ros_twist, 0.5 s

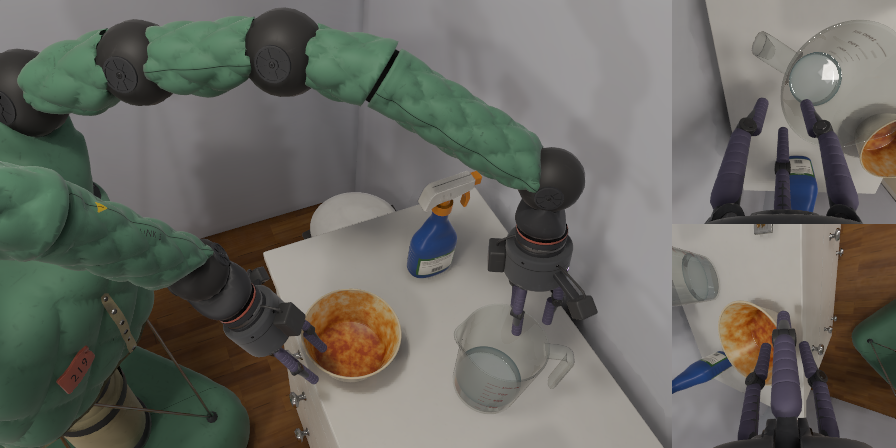R 485 100 82, 52 12 -84, -27 -91 -30, 44. L 758 272 133, 17 -14 -98, -30 -95 8, 44. Camera 669 -228 880, -24 57 -78, 92 40 1

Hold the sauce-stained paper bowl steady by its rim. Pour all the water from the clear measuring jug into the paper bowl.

right_twist: {linear: {x: 0.028, y: 0.010, z: -0.042}, angular: {x: 0.00, y: 0.00, z: 0.00}}
right_gripper: {position: 0.044}
left_twist: {linear: {x: 0.002, y: -0.009, z: -0.027}, angular: {x: 0.00, y: 0.00, z: 0.00}}
left_gripper: {position: 0.044}
